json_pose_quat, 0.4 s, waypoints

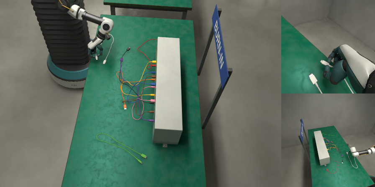R 305 -584 39, 8 -28 -96, -96 -28 0, 2, tips 18 33 107, 19 55 109, 6 43 67, -10 40 60, -21 40 55. Base. Camera 541 -1788 1344, 3 57 -82, 100 -2 3
{"arm": {"position": [0.305, -0.584, 0.039], "rotation": [0.089, 0.790, -0.595, 0.116], "gripper": 0.002, "thumb": [0.018, 0.033, 0.107], "index": [0.019, 0.055, 0.109], "middle": [0.006, 0.043, 0.067], "ring": [-0.010, 0.040, 0.060], "little": [-0.021, 0.040, 0.055]}, "base": [0.000, 0.000, 0.000]}

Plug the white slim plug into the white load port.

{"arm": {"position": [0.277, -0.617, 0.083], "rotation": [0.071, 0.865, -0.481, 0.125], "gripper": 0.000, "thumb": [0.018, 0.040, 0.102], "index": [0.021, 0.043, 0.101], "middle": [0.006, 0.044, 0.063], "ring": [-0.010, 0.041, 0.057], "little": [-0.022, 0.042, 0.051]}}
